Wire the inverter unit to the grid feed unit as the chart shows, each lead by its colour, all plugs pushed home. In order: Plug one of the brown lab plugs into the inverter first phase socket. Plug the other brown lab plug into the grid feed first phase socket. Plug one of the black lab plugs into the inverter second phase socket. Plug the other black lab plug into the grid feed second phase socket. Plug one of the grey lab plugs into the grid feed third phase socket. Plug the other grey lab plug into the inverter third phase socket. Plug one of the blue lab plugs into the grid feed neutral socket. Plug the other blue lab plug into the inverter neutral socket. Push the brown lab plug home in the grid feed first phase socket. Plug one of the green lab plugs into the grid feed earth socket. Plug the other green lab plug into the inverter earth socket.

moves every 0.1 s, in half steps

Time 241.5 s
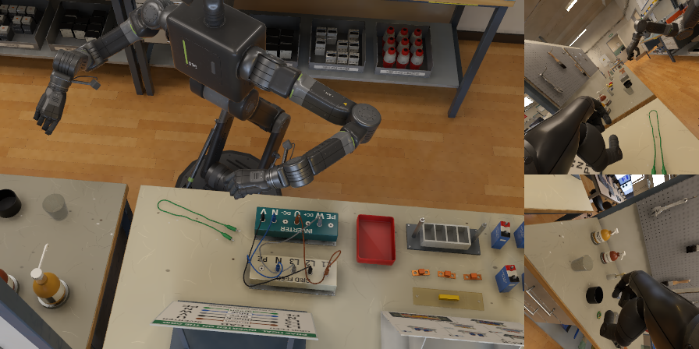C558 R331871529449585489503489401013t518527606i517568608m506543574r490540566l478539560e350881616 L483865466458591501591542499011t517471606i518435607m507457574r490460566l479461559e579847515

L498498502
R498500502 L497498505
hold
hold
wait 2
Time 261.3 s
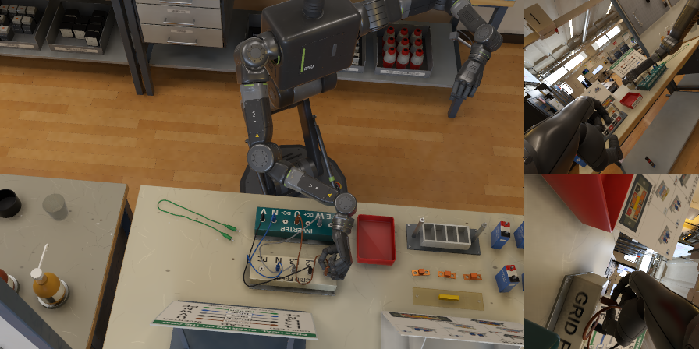C558 R550910419428541444561500421004t518533605i519561607m507543570r490541562l478540555e505884509 L660865553478591464546542578011t517471606i518435607m507457574r490460566l479461559e666847661

Ri498506501m499501505r500500504l500500502
Ri500502500r500500504l500500502
Ri500499500m500500503r500500505
Rm500500502r500499504l501500502
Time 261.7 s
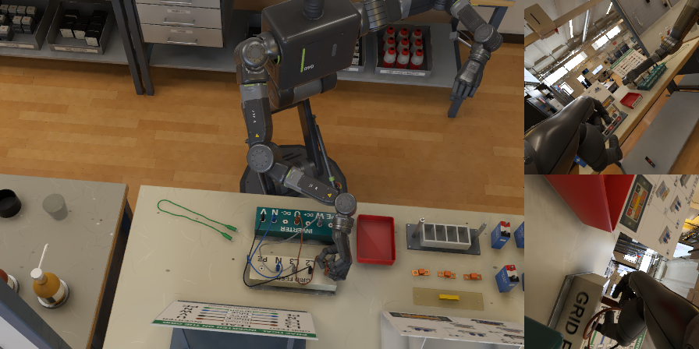C558 R550910419428541444561500421011t517528607i518566608m506544574r490541566l478539558e505884509 L660865553478591464546542578011t517471606i518435607m507457574r490460566l479461559e666847661

Rt501501499
R500496502l501500501
R505494505
R512486510
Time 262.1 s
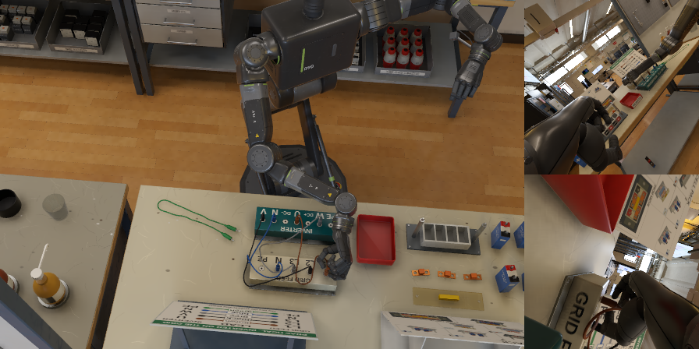C558 R550910419428541444561500421010t518529606i517565608m506543576r490540569l479539559e505884509 L660865553478591464546542578011t517471606i518435607m507457574r490460566l479461559e666847661

R519474517m500501500
R522452520r500500499
R520428521m500500499r500500498
R506416519501504494500
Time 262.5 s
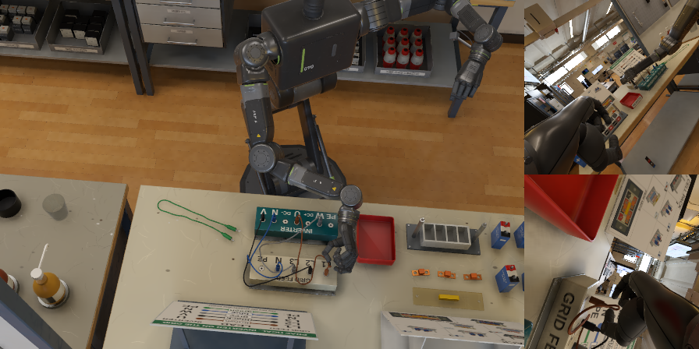C558 R555902423428541444562500421010t518529606i517565608m506544575r490540568l479539559e506883508 L660865553478591464546542578011t517471606i518435607m507457574r490460566l479461559e666847661

R488424523501508485500r500500498e483484487
R466444527504512477500
R449464532502516469500
R439476534503520465500
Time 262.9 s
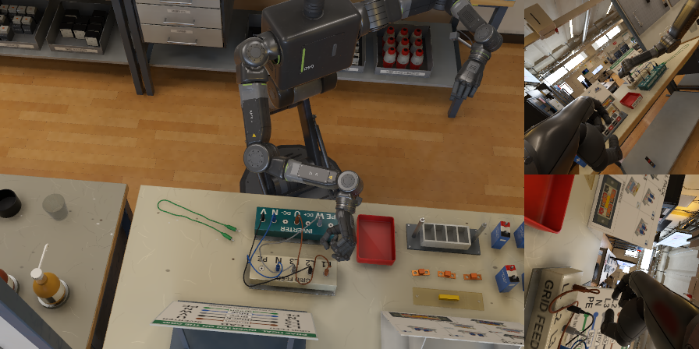C558 R550891428431551449556493417009t518529606i518565608m506543575r490540566l479539559e501882507 L660865553478591464546542578011t517471606i518435607m507457574r490460566l479461559e666847661

R438482536503520465500
R437482534503520465500
R438486536503520465500
R437488534503520463500
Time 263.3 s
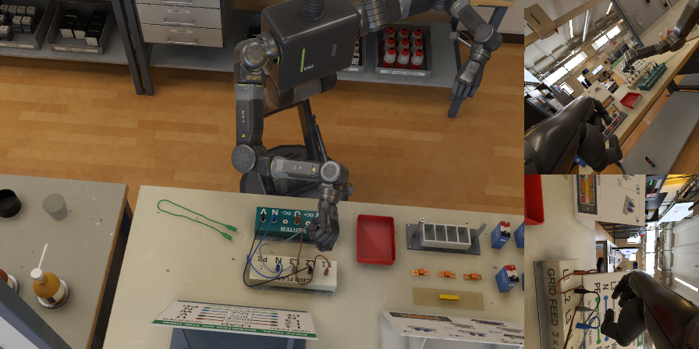C558 R539889435439568459542484411009t518529606i518565608m506543575r490540566l479539559e492886509 L660865553478591464546542578011t517471606i518435607m507457574r490460566l479461559e666847661

R438490536505520462500
R437492534505520464500
R435496535503520465500
R436500537503520465500
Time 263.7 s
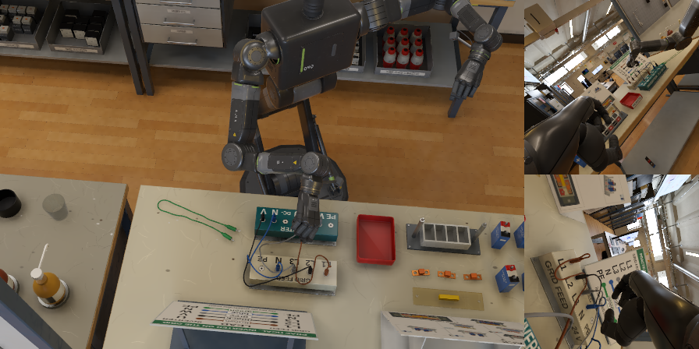C558 R528888442453582468526478406009t518529606i518565608m506543575r490540566l479539559e484890514 L660865553478591464546542578011t517471606i518435607m507457574r490460566l479461559e666847661

R434502537503520465500
R436504537505518464500
R435508535503518465500e455524539
R435512535503520465500e455524543
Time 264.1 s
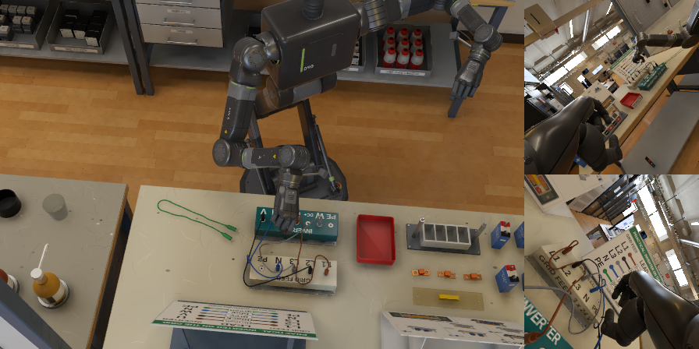C558 R516889449471592475509477403009t518529606i518565608m506543575r490540566l479539559e476895521 L660865554478591464546542578011t517471606i518435607m507457574r490460566l479461559e666847661

R435516535503520465500
R435518535505520462500
R436522537505518462500
R436526537503518465500
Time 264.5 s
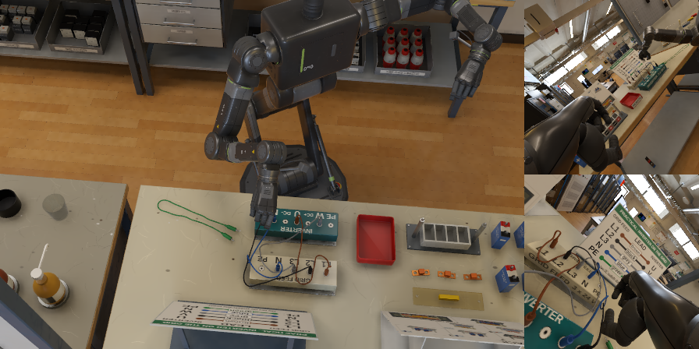C558 R505893456491598480491480403009t518529606i518565608m506543575r490540566l479539559e468901531 L660865554478591464546542578011t517471606i518435607m507457574r490460566l479461559e666848661

R436528537503518465500
R435530535503520465500
R436532537503520465500
R436536537505520464500
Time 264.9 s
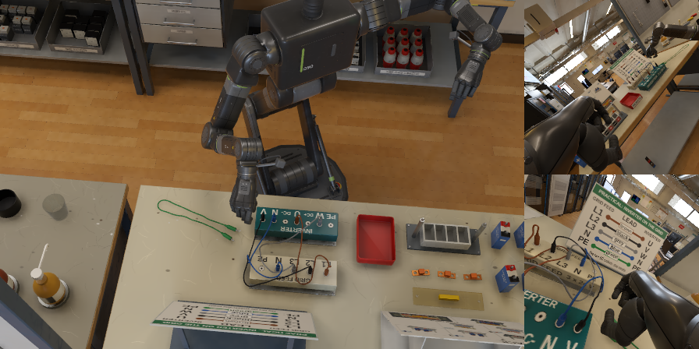C558 R494898463512598483475486404009t518529606i518565608m506543575r490540566l479539559e464906546 L660865554478591464546542578011t517471606i518435607m507457574r490460566l479461559e666848661

R436536537505518464500
R439540532503518465500
R442544529502516469500
R453552521503514475500
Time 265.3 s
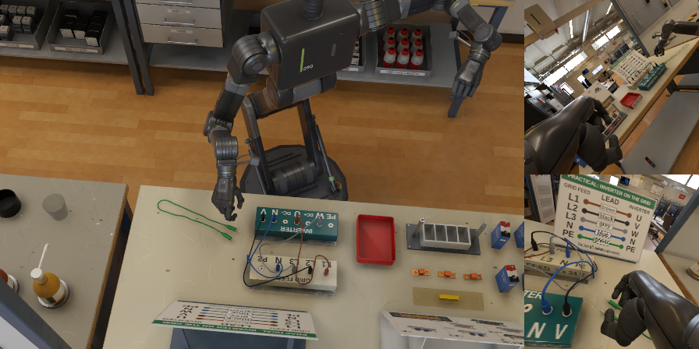C558 R482906469533593483462496408009t518529606i518565608m506543575r490540566l479539559e465911561 L660865554478591464546542578011t517471606i518435607m507457574r490460566l479461559e666848661

R469562506503508485500
R483562495501504494500
R492552489500502498500
R496534491
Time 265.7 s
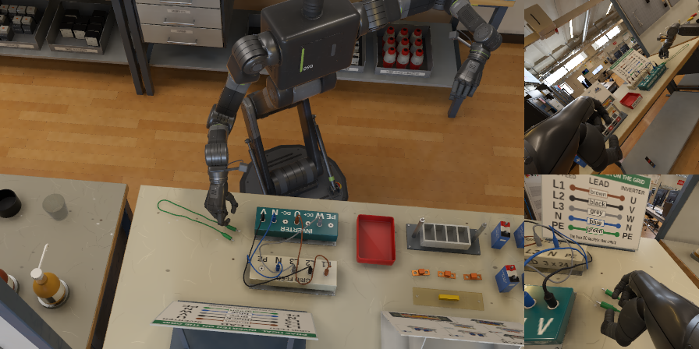C558 R478917470539590482458500409009t518529606i518565608m506543575r490540566l479539559e467913568 L660865554478591464546542578011t517471606i518435607m507457574r490460566l479461559e666848661

R499516494
hold
hold
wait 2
R501500496
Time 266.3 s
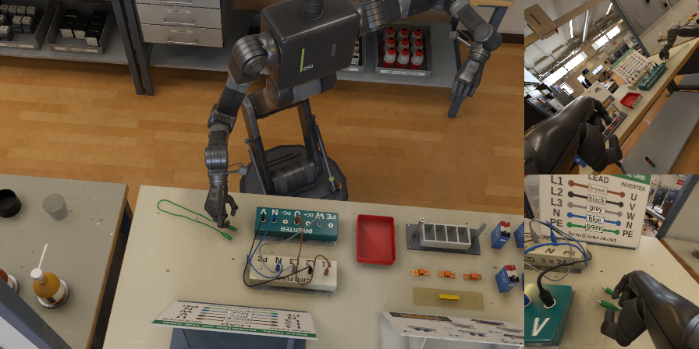C558 R478919469539590482458500409009t518529606i518565608m506543575r490540566l479539559e468913569 L660865554478591464546542578011t517471606i518435607m507457574r490460566l479461559e666848661

R503500495
hold
hold
hold
R497512493
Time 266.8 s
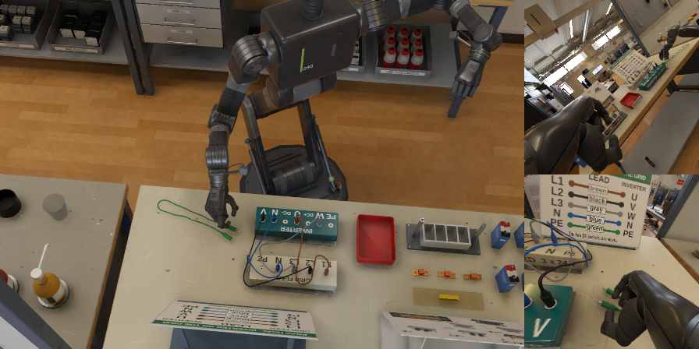C558 R479919469539590482458500409009t518529606i518565608m506543575r490540566l479539559e468913569 L660865554478591464546542578011t517471606i518435607m507457574r490460566l479461559e666848661

R493524487
R493534485
R493536485
R497530493
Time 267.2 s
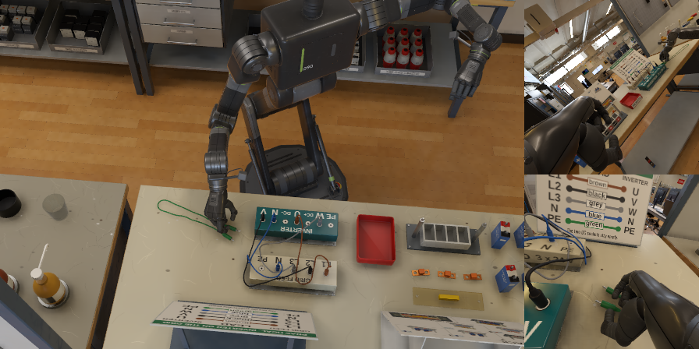C558 R478924467539590482458500409009t518529606i518565608m506543575r490540566l479539559e469913569 L660865554478591464546542578011t517471606i518435607m507457574r490460566l479461559e666848661

R500522500500498502500
R503514504500496502500
R503510506500494500500
R503512507502494500500
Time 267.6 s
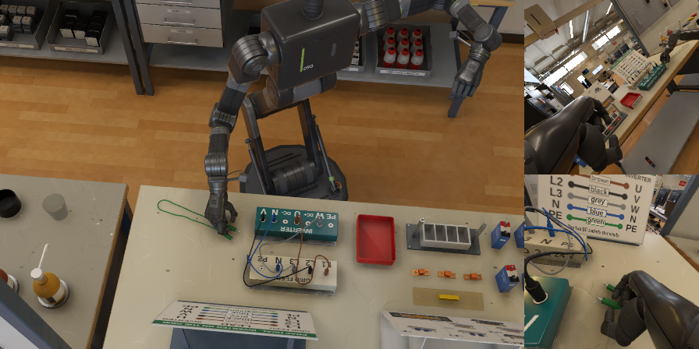C558 R478926467538591482460499408009t518529606i518564607m506543575r490540566l479539559e468913571 L660865554478591464546542578011t517471606i518435607m507457574r490460566l479461559e666848661

R503514507502494500500i500501501
R503516506
R503518506504496499500
R503520504i499501501
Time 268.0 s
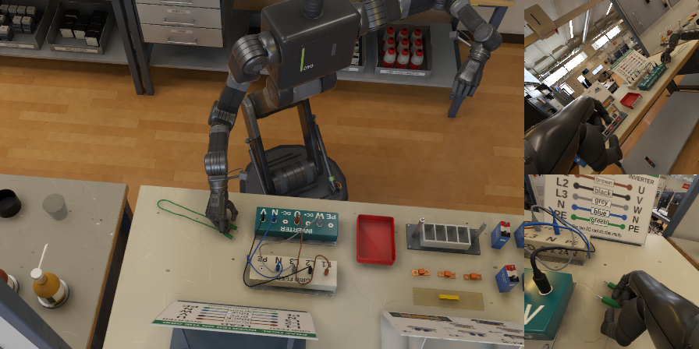C558 R479927469538591483463498407009t518529606i518564607m506543575r490540566l479539559e468913573 L660865554478591464546542578011t517471606i518435607m507457574r490460566l479461559e666847661

R500520500
hold
Rt499499501
hold
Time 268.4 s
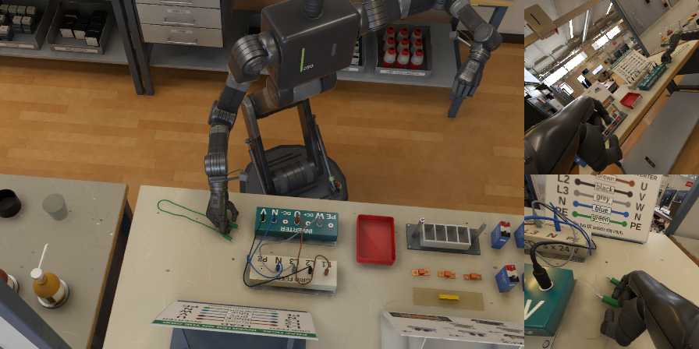C558 R479929469539591484463499407009t518529606i518564607m506543574r490540566l479539559e468913573 L660865554478591464546542578011t517471606i518435607m507457574r490460566l479461559e666847661

hold
Rt499504501i500496501
hold
Ri500496500
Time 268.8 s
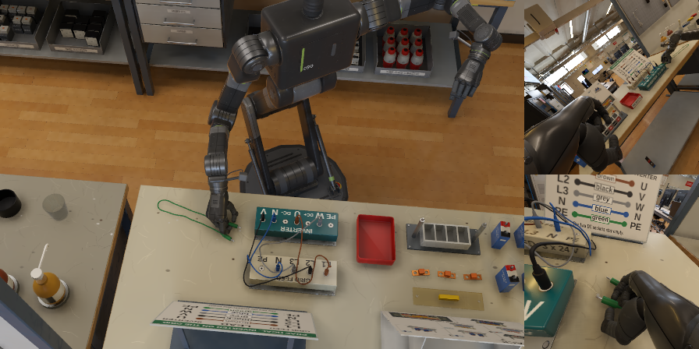C558 R479929469539591484463500407005t518532606i518562608m506543574r490540566l479539559e468913573 L660865554478591464546542578011t517471606i518435607m507457574r490460566l479461559e666847661

Rt499503500i500495500
Ri500495500
Rt499502500
Rt499500499i500498499
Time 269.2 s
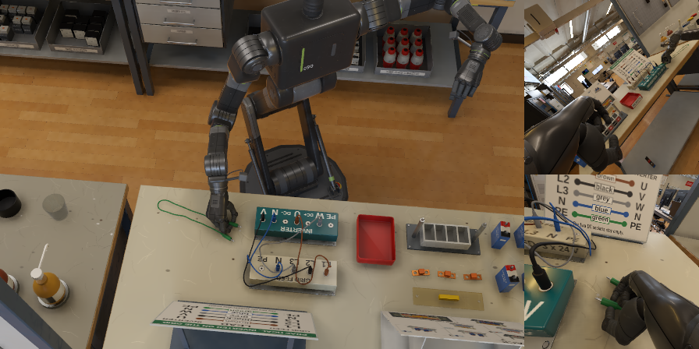C558 R479929469539591484463500407002t518533606i518558608m506543574r490540566l479539559e468913573 L660865554478591464546542578011t517471606i518435607m507457574r490460566l479461559e666847661

Rt500507496i501492496m500500497r500501498l500500498
Rt501514493i503487492r500500497
Rt502516492i503486492m500500497r500500497l500500497
Rt502516492i503485492m500500497r500500497
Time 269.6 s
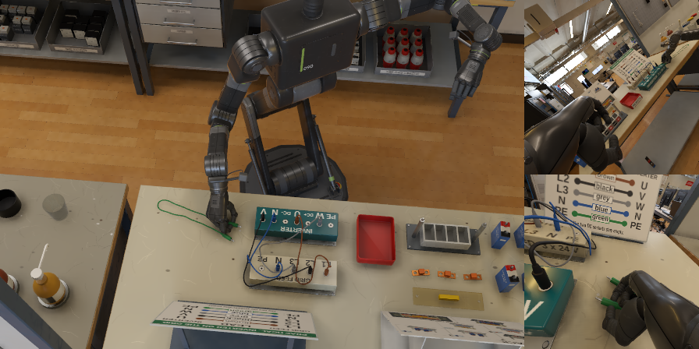C558 R479929469539591484463500407000t518535605i519557606m506543571r490540564l479539557e468913573 L660865554478591464546542578011t517471606i518435607m507457574r490460566l479461559e666847661

Rm500500497r500500497l501501498
Rm500500497r500500497l501501498
Rm500500497r500500497l501501498
hold
Rt501516491m500500497r500501497l500500498
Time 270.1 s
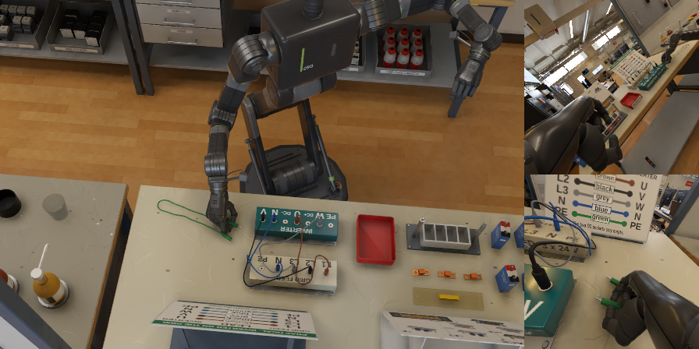C558 R479929469539591484463500407000t518535605i519557607m506543567r490540560l479541554e468913573 L660865554478591464546542578011t517471606i518435607m507457574r490460566l479461559e666847661

R500502500
R500498500i503485491m500500497l500500498
R500484498
R500468498t502514492i503486492m500501498r500501498l500501499
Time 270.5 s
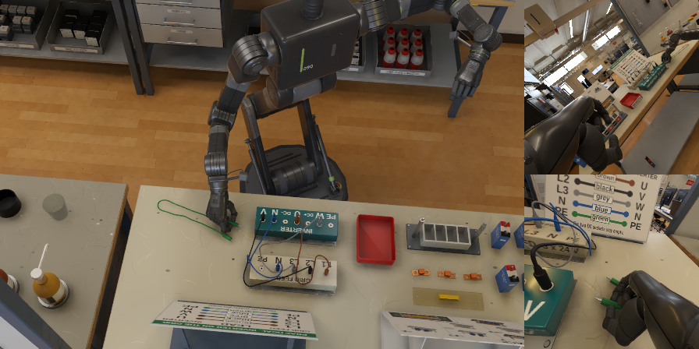C558 R479927469539591485463500407000t518535606i519557607m506543563r490541558l479541552e468913573 L660865554478591464546542578011t517471606i518435607m507457574r490460566l479461559e666847661

R498454498t501510495i502490495l500501499
R500454498t500506497i501494497m500501499
R499462496m500501499r499501499
R499474496m500501500r499502499
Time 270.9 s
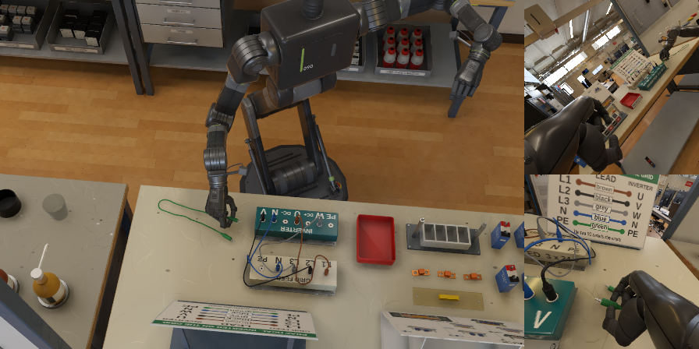C558 R479920469539591485463500407001t518535606i519557607m506545562r490542556l478542551e466912569 L660865554478591464546542578011t517471606i518435607m507457574r490460566l479461559e666848661

R500486498t501507497
hold
hold
hold
R501494494496494503500
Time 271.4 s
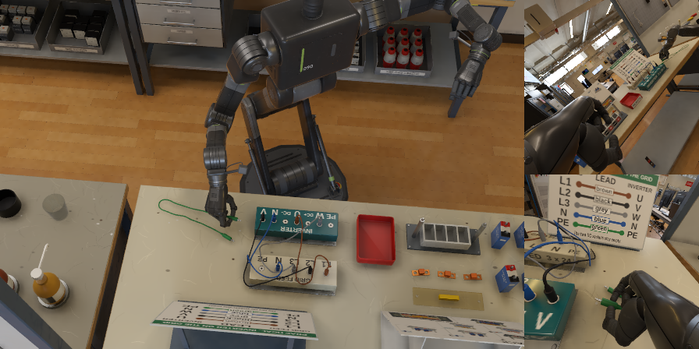C558 R479918469539591485463500407001t518535606i519557607m506545563r490543556l478542551e465912569 L660865554478591464546542578011t517471606i518435607m507457574r490460566l479461559e666848661

R504484491491490508500
R508472486487482515500
R511462484482476522500
R511456482480472524500
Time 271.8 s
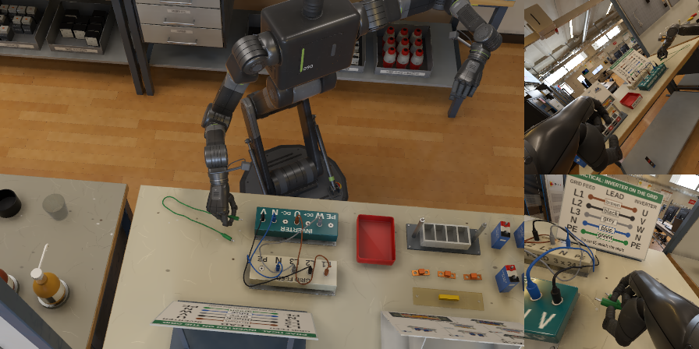C558 R480914467533592481473490404001t518535606i519557607m506545563r490543556l478542551e462911568 L660865554478591464546542578011t517471606i518435607m507457574r490460566l479461559e666848661

R511454482478472525500
R512454479478470523500
R512456479478472523500
R510456480478472525500
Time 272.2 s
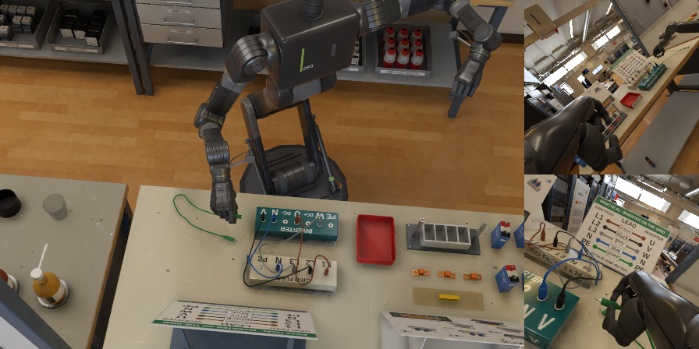C558 R482905464523593473495473404001t518535606i519557607m506545563r490543556l478542551e456907565 L660865554478591464546542578011t517471606i518435607m507457574r490460566l479461559e666848661

R511456482480472524500
R513456481480472522500
R514456479478470523500
R512458477478472523500
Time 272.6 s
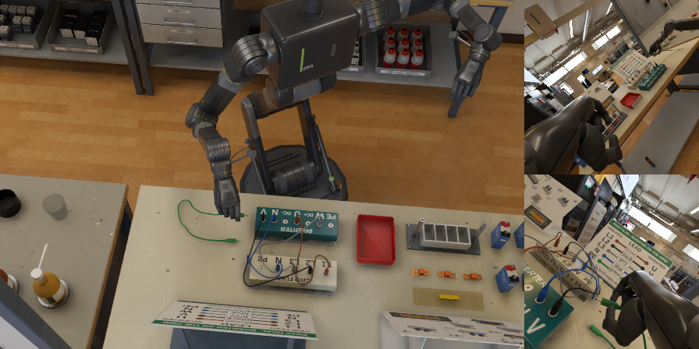C558 R484897460515592463517461410001t518535606i519557607m506545563r490543556l478542551e449903562 L660865554478591464546542578011t517471606i518435607m507457574r490460566l479461559e666848661

R512458477478472525500
R512458477478472525500t501508496i501493496
R514458477478470525500t501507497
R514460477478472523500
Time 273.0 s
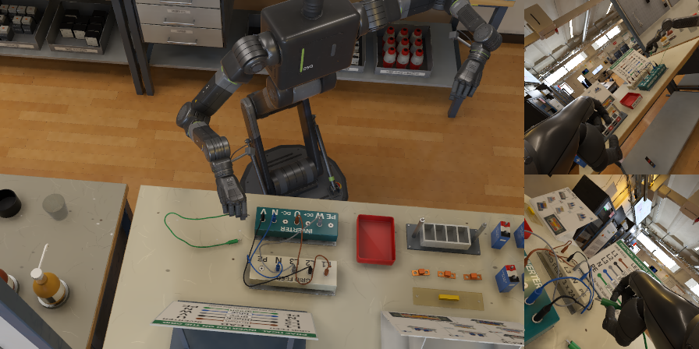C558 R486889456508587452540453422001t518535606i519557607m506545563r490543556l478542551e443897558 L660865554478591464546542578011t517471606i518435607m507457574r490460566l479461559e666848661

R514462475478472523500t501508496
R513466473480472522500t502510495i502491495
R515466471480472524500t501507497i501494497
R516468468480472524500t501509496i502492496
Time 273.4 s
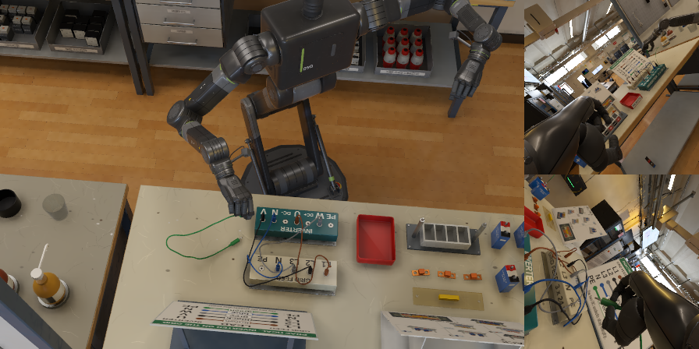C558 R489882451505581441561451438001t519535606i519557607m506545563r490543556l478542551e436890553 L660865554478591464546542578011t517471606i518435607m507457574r490460566l479461559e666848661

R518470466478472523500t501511495i502490495
R518478464478470523500t501510495i502491495
R520484464478472523500i501490494
R519490462480472522500t501512494i501488493
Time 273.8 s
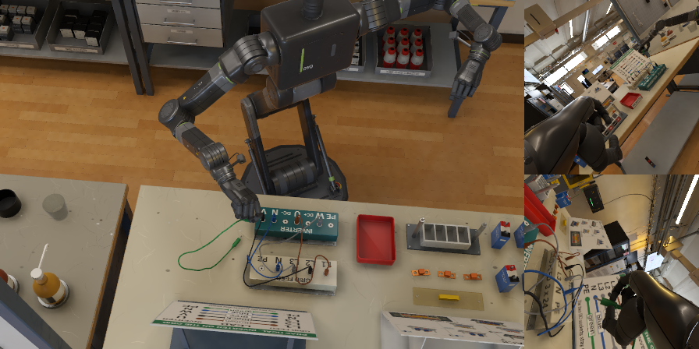C558 R492877444505572431578454458001t519535606i519557608m506545563r490543556l478542551e431881546 L660865554478591464546542578011t517471606i518435607m507457574r490460566l479461559e666848661

R521498461480472522500t502514493i502487492
R519506460480472522500t501512493i502489493
R519514460478472523500t502514492i501487492e498470468
R517520460478472525500t502515491i503486491e508486468
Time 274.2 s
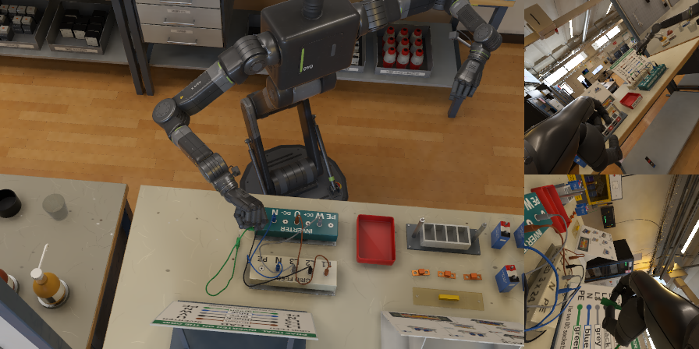C558 R496877437509563423590462479001t519535606i520557607m506545563r490543556l478542551e429872540 L660865554478591464546542578011t517471606i518435607m507457574r490460566l479461559e666848661

R517526462478472525500t502516491i502485490e517502470
R516530466478472525500
R516532468478472523500t501514492i503487492
R516534468478472525500t501513493
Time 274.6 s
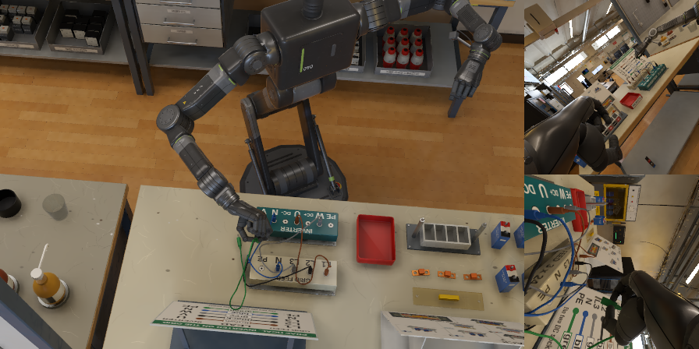C558 R500882430514553417597475501001t519535606i519557607m506545563r490543556l478542551e434874534 L660865554478591464546542578011t517471606i518435607m507457574r490460566l479461559e666848661

R514534469478472525500t501509496i502491496m500500499
R514538469480472524500t500506497i501494497
R511542473481474520500
R509546482487482515500i500493496
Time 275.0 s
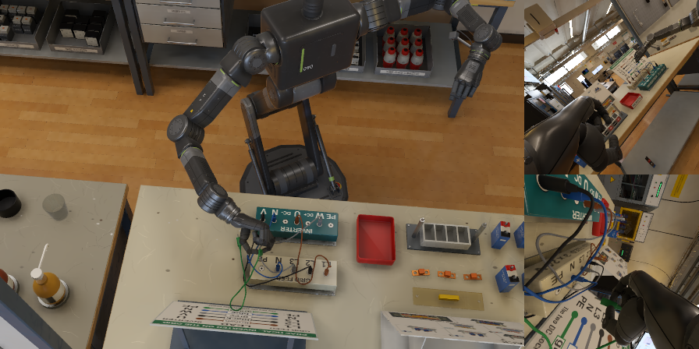C558 R503889424523544413597491521001t519535606i519557608m506545562r490543556l478542551e442880529 L660865554478591464546542578011t517471606i518435607m507457574r490460566l479461559e666848661

R504550491491490508500t501507497m500500501
R501544496
R500534498
R500518500
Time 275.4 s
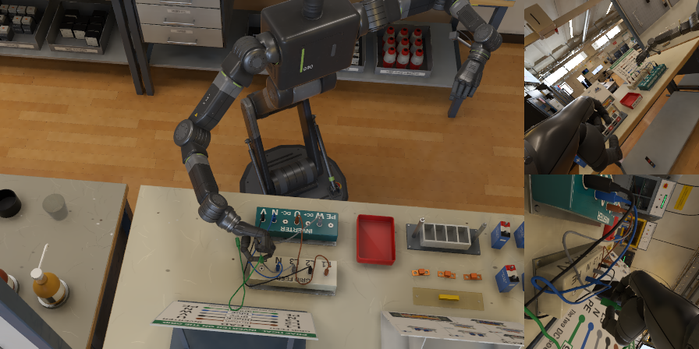C558 R504897423525542413597495526001t519535606i518557608m506545563r490543556l478542551e446885529 L660865554478591464546542578011t517471606i518435607m507457574r490460566l479461559e666848661

R500506500500500502500
hold
hold
hold
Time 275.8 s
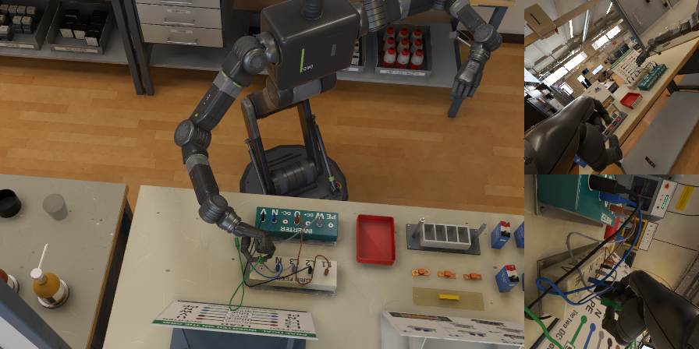C558 R504898423525542413597496526001t519535606i518557608m506545563r490543556l478542551e446885529 L660865554478591464546542578011t517471606i518435607m507457574r490460566l479461559e666848661

hold
hold
R500498500
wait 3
R498512500494500499500
R498528502490500500500
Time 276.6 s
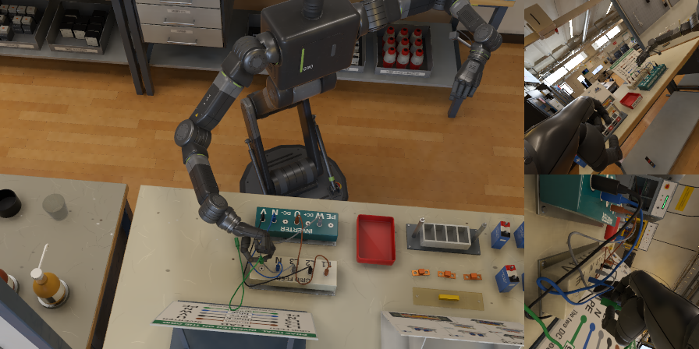C558 R503899423525540412597496526001t519535606i519557608m506545563r490543556l478542551e446885530 L660865554478591464546542578011t517471606i518435607m507457574r490460566l479461559e666848661

R500540502487500498500
R500540502488500500500
R500532500492500500500
R500522500
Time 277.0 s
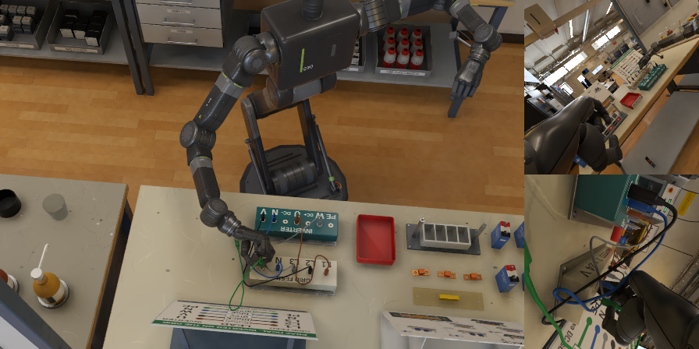C558 R503906423525534409596497526001t519535606i519557608m506545563r490543556l478542551e449891533 L660865554478591464546542578011t517471606i518435607m507457574r490460566l479461559e666848661

R500512498
R500508500
hold
hold
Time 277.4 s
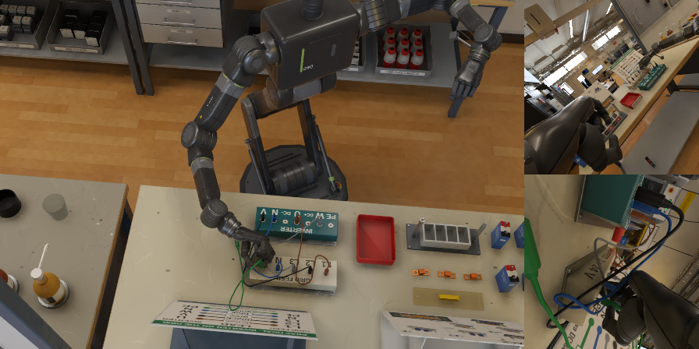C558 R503907423525534409597497526001t519535606i519557608m506545563r490543556l478542551e450892533 L660865554478591464546542578011t517471606i518435607m507457574r490460566l479461559e666848661

hold
R500506498
R500512498
R499518496t501508496
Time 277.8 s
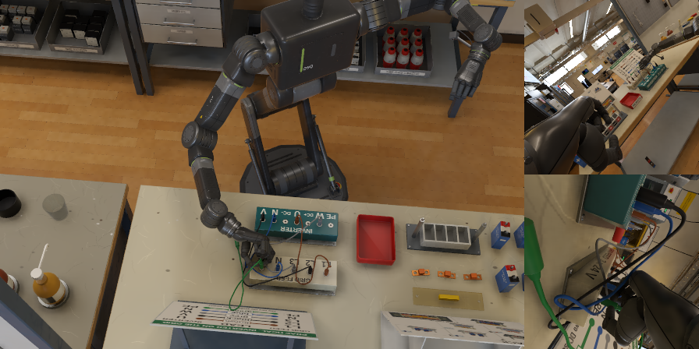C558 R503908423525534409597497526001t518535606i519557608m506545563r490543556l478542551e451892533 L660865554478591464546542578011t517471606i518435607m507457574r490460566l479461559e666848661

R497520496t501510495i502491494
R497524496t501511494i502489493
R496524499t501514493i503486492
R496526499t502515492i503485491
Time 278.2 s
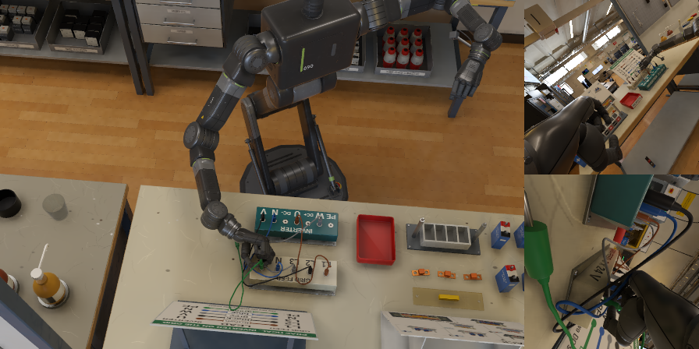C558 R503910423526533409596497526001t516536605i519557607m506545563r490543556l478542551e452893533 L660865554478591464546542578011t517471606i518435607m507457574r490460566l479461559e666847661

R495528497t503517491i504483490
hold
hold
hold
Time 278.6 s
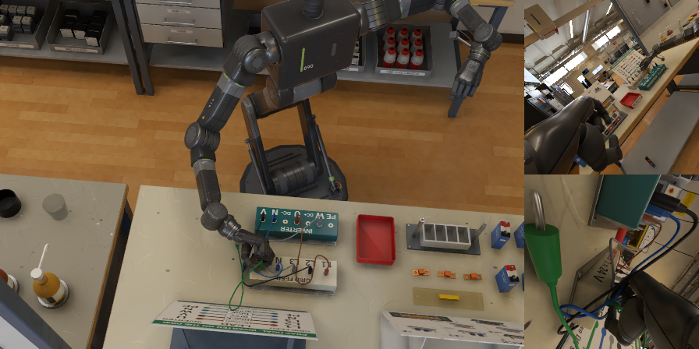C558 R503911423526533409596497526000t516536605i518557608m506545563r490543556l478542551e453893533 L660865554478591464546542578011t517471606i518435607m507457574r490460566l479461559e666847661

hold
hold
R498512498
R500506498
R500502500
